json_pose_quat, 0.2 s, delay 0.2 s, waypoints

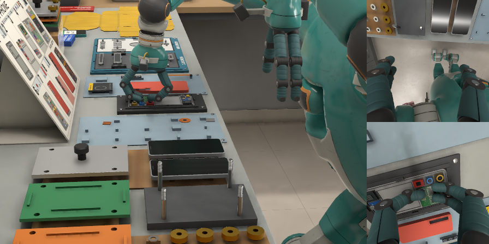R 500 -201 3, 11 -2 -99, 98 -19 11, 10, tips 0 -13 125, 12 14 130, -12 15 130. L 291 229 200, 0 0 -100, 0 -100 0, 126, tips 0 75 145, 12 -74 147, -12 -74 147. Base. Camera 561 1205 526, -10 -92 -38, -99 11 1
{"right": {"position": [0.500, -0.201, 0.003], "rotation": [0.040, 0.770, 0.635, 0.035], "gripper": 0.010, "thumb": [0.000, -0.013, 0.125], "index": [0.012, 0.014, 0.130], "middle": [-0.012, 0.015, 0.130]}, "left": {"position": [0.291, 0.229, 0.200], "rotation": [0.001, 1.000, 0.001, 0.002], "gripper": 0.126, "thumb": [0.000, 0.075, 0.145], "index": [0.012, -0.074, 0.147], "middle": [-0.012, -0.074, 0.147]}, "base": [0.000, 0.000, 0.000]}

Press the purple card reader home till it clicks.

{"right": {"position": [0.500, -0.201, 0.013], "rotation": [0.039, 0.772, 0.634, 0.029], "gripper": 0.017, "thumb": [0.000, -0.021, 0.136], "index": [0.012, 0.014, 0.131], "middle": [-0.012, 0.015, 0.131]}, "left": {"position": [0.292, 0.228, 0.199], "rotation": [0.000, 1.000, 0.001, 0.000]}}
